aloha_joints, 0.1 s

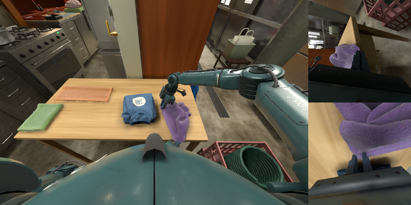R joints 85 17 -113 67 109 -56 -58, 528 -55 817, -5 25 -97, -98 -20 0, 17. L joints 17 19 -83 115 -24 -52 143, 291 -117 808, 59 -63 -50, -35 36 -87, 3. Torso joints 405. Base. Head 0 49. Camera 107 0 1330, 66 0 -75, 0 -100 0
[0.295, 0.340, -1.456, 2.000, -0.425, -0.915, 2.491, 0.02, 1.476, 0.300, -1.979, 1.176, 1.901, -0.985, -1.017, 0.16, 0.405, 0.000, 0.000, 0.000, 0.001, 0.851]

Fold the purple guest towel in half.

[0.297, 0.339, -1.456, 2.000, -0.423, -0.916, 2.490, 0.01, 1.470, 0.304, -1.981, 1.182, 1.901, -0.985, -1.014, 0.14, 0.405, 0.000, 0.000, 0.000, 0.002, 0.851]
